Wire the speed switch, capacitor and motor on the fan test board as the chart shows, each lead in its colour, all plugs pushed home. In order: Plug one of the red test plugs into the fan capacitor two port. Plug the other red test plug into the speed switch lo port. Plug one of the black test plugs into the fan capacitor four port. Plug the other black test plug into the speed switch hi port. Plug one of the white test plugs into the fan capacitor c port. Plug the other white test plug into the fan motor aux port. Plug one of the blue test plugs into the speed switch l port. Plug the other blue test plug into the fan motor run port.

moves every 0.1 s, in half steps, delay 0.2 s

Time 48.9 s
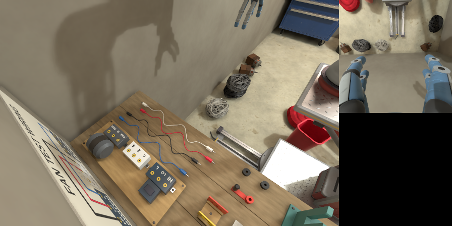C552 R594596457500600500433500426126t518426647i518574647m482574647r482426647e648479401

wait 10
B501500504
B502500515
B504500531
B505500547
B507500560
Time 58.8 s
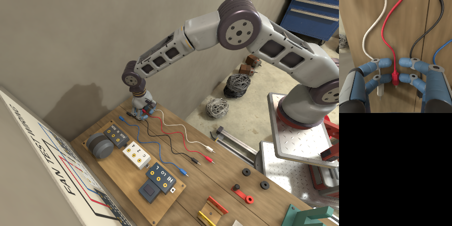C552 R467665370503600497434500425012t518486631i518514631m482514629r482484629e547556365

Rt500504500i500495500
Rt500504500i500495500
Rt500504500i500495500
Rt500504500i500495500
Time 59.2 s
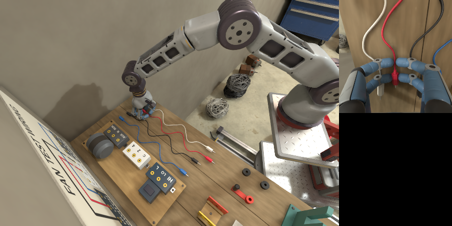C552 R467665370503600497434500425002t518490631i518508631m482513629r482485629e547556365

Rt500504499i500494499
Rt500501498i500496498m500498500r500502500
R502510500t500504497i500492495m500493498r500506498
Rt500507495i500488492m500489495r500511495
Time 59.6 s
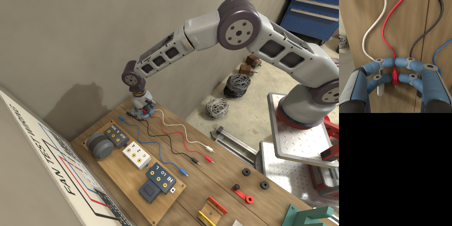C552 R467665370503600497434500425000t518492632i518507632m482514630r482485630e547556365

Rt500508495i500487492m500489495r500511495
hold
R502500500
R502490500
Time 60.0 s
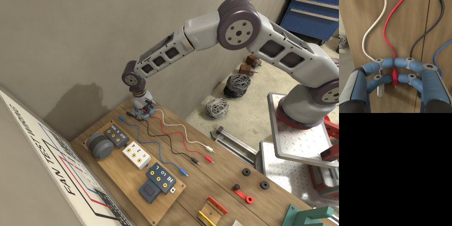C552 R467665370503600497434500425000t518492630i518505630m482512629r482486629e547557365

R500482500
R500476500t500508495r500511495
R500478500
R500480500
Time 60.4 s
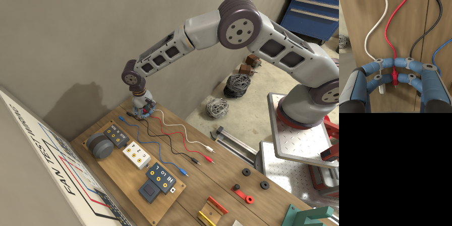C552 R467663370503600497434500425000t518492631i518505630m482511629r482486629e548556365

R498488500
R500492500
hold
hold
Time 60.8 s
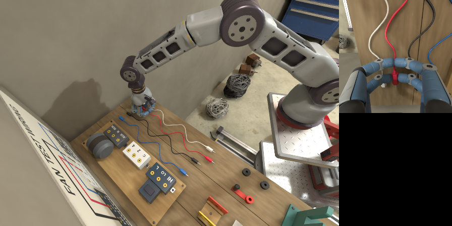C552 R467659370503600497434500425000t518492631i518505631m482512629r482486629e549554365

hold
R499482492490508501500
R498466484478514502500
R498456480470520503500
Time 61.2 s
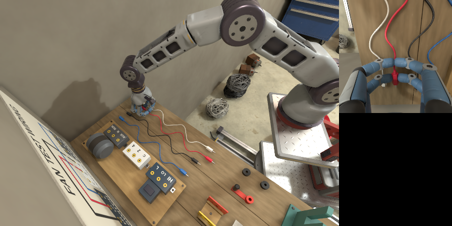C552 R467659370503600497434500425000t518492631i518505631m482512629r482486629e549554365

R498464474468520501500
R497466470466522499500
R497468466464522499500
R497474466464522497500
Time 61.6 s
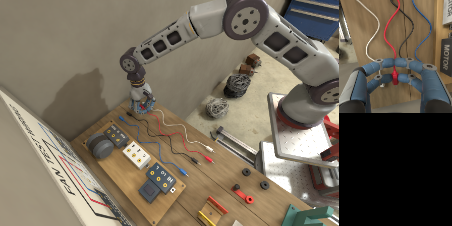C552 R467652366501598479426487434000t518492631i518505631m482512629r482486629e551550368

R497478466465520495500
R497482464465520495500
R498480462463518495500
R496482462463518493500
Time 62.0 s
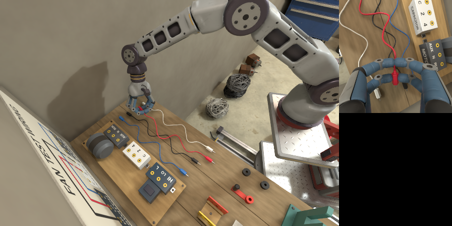C552 R466646358498590457417474451000t518492630i518505631m482512629r482486629e552550372

R496486462463518491500
R496486460465518491500
R498486460463516491500
R498488458463514489500
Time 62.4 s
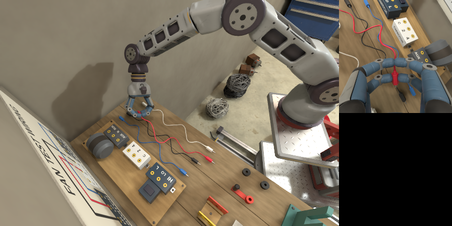C552 R465642350494577437410468470000t518492630i518505631m482512629r482486629e552551374

R496488460463514488500
R496488460465514487500
R496488460463514488500
R498488458463512488500
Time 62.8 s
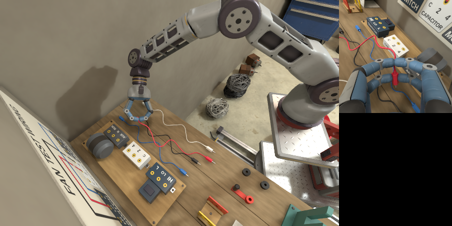C552 R465639341492560420405470487000t518492630i518505631m482512629r482486629e550554375

R498488458462510486500
R496486458462508486500
R496490456462508486500
R495492452462506486500
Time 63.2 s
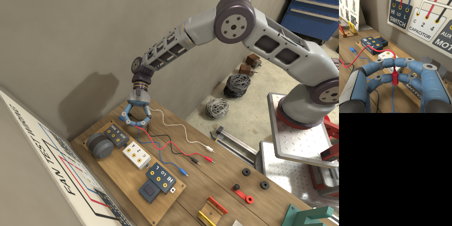C552 R464636332489539409403478502000t518493630i518505631m482512629r482486629e548558375

R495494448462506486500
R492500440464504485500
R494504434467504487500
R494512436475502488500
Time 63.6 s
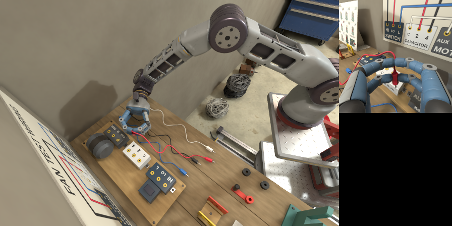C552 R463633323487516402401490511000t518493630i518505631m482512629r482486629e544565372

R495512446481502492500
R495510468
Rt500508495i500487492
R500502500
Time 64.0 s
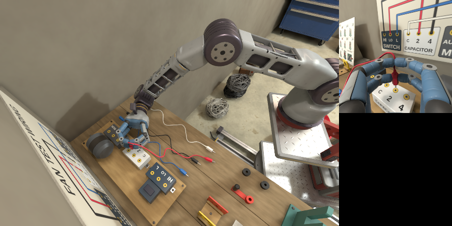C552 R462634311486500401401500514000t518492631i518505631m482512629r482486629e540572366

hold
Rm500490495
hold
hold
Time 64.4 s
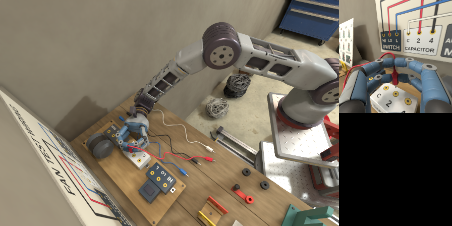C552 R461635309486497401401501514000t518492631i518505631m482512629r482486629e540573365

hold
hold
hold
hold
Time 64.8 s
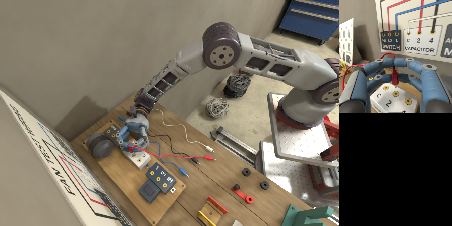C552 R461635309486497401401501514000t518492631i518505631m482512630r482486629e540573365

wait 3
Rr500511495
hold
hold
R500504500498500500500m500489494
R500508500496500498500
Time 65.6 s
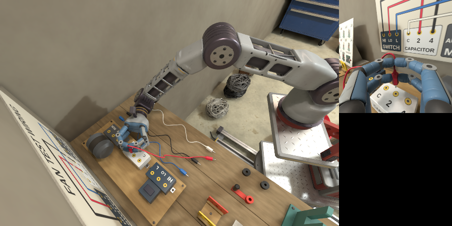C552 R461635309486497401401501514000t518492631i518505631m482512630r482486629e540573365

R500516500
R500520500
R500518500
R500514500t500509494
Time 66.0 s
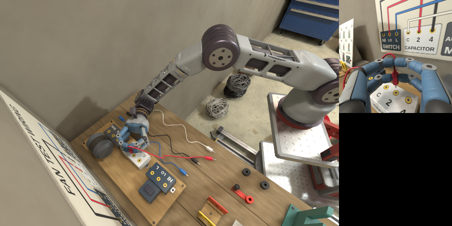C552 R461637309486496401401502514000t518492631i518505631m482512630r482486630e539575365

R500512500
R500514500
R500512500
R500510500
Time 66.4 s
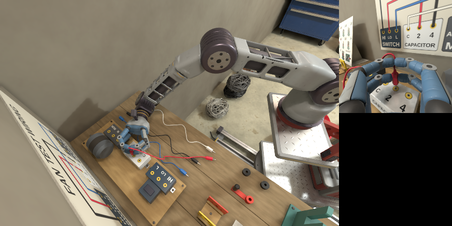C552 R461640309486496401401502514000t518492631i518505631m482512630r482486630e538578365

R500510500
hold
hold
R500504500
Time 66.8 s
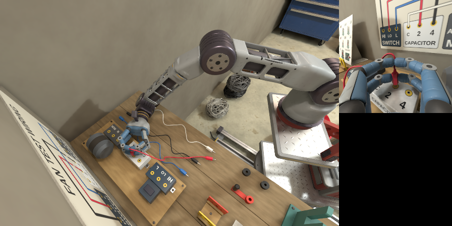C552 R461642309486495401401502514000t518492631i518505631m482512630r482486630e538579365

hold
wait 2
R500508500t500513491i500481486m500483490r500517490
R500512500t500517487i500476480m500477484r500523484
R500518500i500475480r500524484
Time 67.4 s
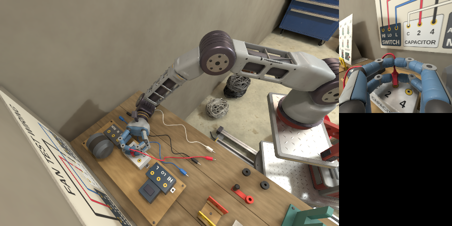C552 R461642309486496401401502514000t518492631i518505631m482512630r482486630e538579365

R502522500t500516488i500477482m500480486r500522486
R502524500t500514489i500479484m500483489r500519489
R500524498m500482489
Rt500515489i500478483m500481488r500520488
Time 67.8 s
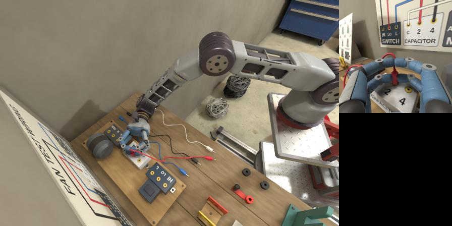C552 R461644309486496401401501514000t518493631i518505631m482510629r482487629e538580365

Rt500516488i500477482m500481487r500521487
Rm500480487
Rt500517487i500476481m500479486r500523486
Ri500475480m500479485r500523485
R502514498t500515488i500478482m500481487r500521487
R502506498t500505494i500492491m500492494r500511494
R502502498t500492499i500508498m500504500r500499500
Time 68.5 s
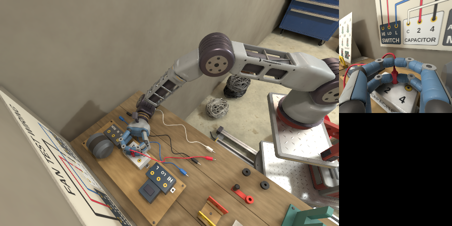C552 R461644309486496401401501514000t519493631i518505631m482510629r482487629e537581365

Rt500488500i500514500m500509502r500494502
Rt500487501i500516501m500510502r500492502
Rt500493501i500510502m500509502r500492502
Rt500499500m500503500r500497500
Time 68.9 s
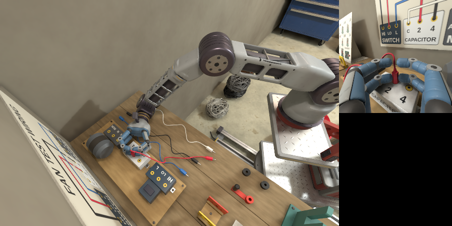C552 R462644309486496401401502514008t519486630i518510629m482513629r482486629e538581365

hold
Rm500499500r500501500
R500498502i500499500m500499500r500501500
R502492520
R504482540504500500500
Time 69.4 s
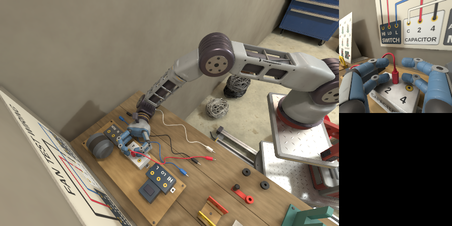C552 R462645309486496401401502514023t519481631i518520631m482520630r482480631e538581365

R507466550514500499500
R510454545526500496500
R521452532534500495500
R534464519538500494500
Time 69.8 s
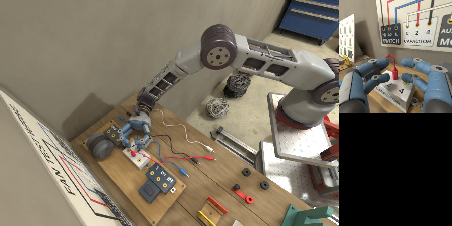C552 R463640316486501401401502514022t519481631i518519631m482520630r482480631e539576369

R553476505538500494500
R564484500539502492500
R572488493539500492500
R575492489540500494500
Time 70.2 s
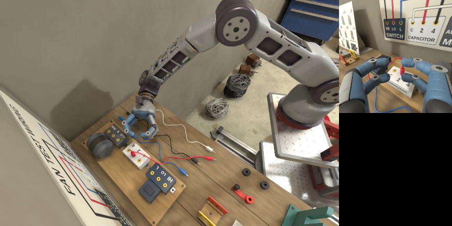C552 R471634320486526405401502516022t519481631i518519631m482520630r482480631e548557370

R579496486540500494500
R581498484539500492500
R581498484539500492500
R583500484539500492500
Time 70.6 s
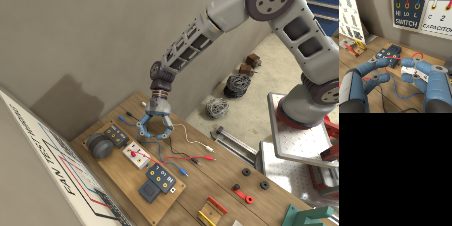C552 R486633318486552415401501517022t519481631i518519631m482520630r482480631e561538365

R585500484540500494500
R583504484539500492500
R583508482537500492500
R581516484537502492500
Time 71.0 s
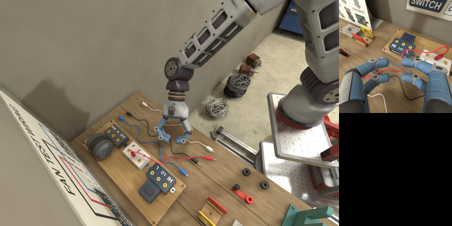C552 R503634315488573432402501518022t519481631i518519631m482520630r482480631e575523359

R581526482539502492500
R579534482539500492500
R575546485537500492500
R567556488534500495500
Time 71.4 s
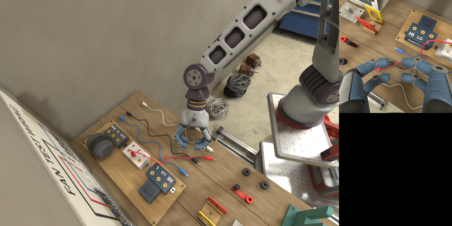C552 R519639313492588454402501520022t519481631i518519631m482520630r482480631e588515352

R551558489528500495500
R533550493520500496500
R516532496
R508514499
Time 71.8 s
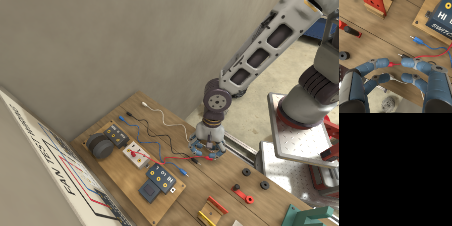C552 R531649311495596473402500520022t519481631i518519631m482520630r482480631e591514344

R502504500
hold
hold
R500500500502512498500
R498502500504524498500
